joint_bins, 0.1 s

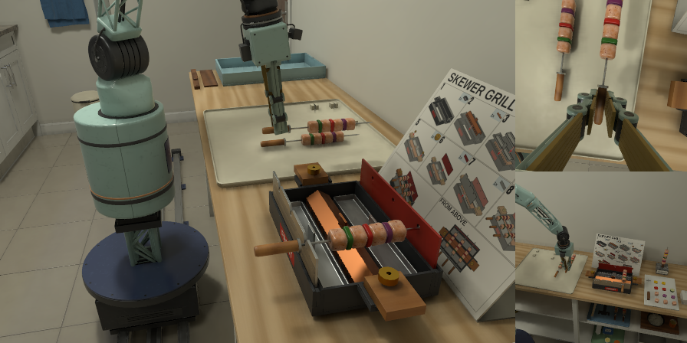R joints 53 21 124 13 30 -62, 431 -460 117, 14 0 -99, -3 -100 -1, 15. Torso joints 16. Base. Camera 186 -1411 482, 17 88 -45, 98 -21 -3

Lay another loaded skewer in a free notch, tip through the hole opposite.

133 128 119 121 138 130 14 128 128 128 128
